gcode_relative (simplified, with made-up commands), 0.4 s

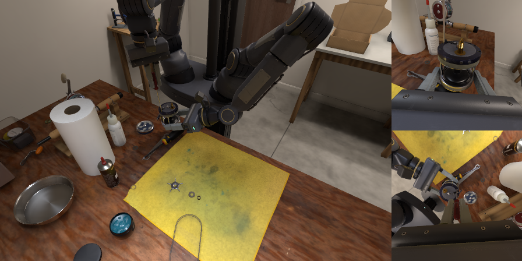R 450 80 242, -3 7 -100, 86 -51 -6, 11. L 412 99 72, 30 -89 -34, -95 -32 0, 69. Base. Camera 863 514 594, -60 -41 -69, -56 83 0

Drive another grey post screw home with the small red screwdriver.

T1 G91 G1 X0.2 Y-1.5 Z5.9 A-0.1 B1.0 C-13.0 S0.0
T2 G91 G1 X0.0 Y0.0 Z0.0 A0.0 B0.0 C0.0 S59.4
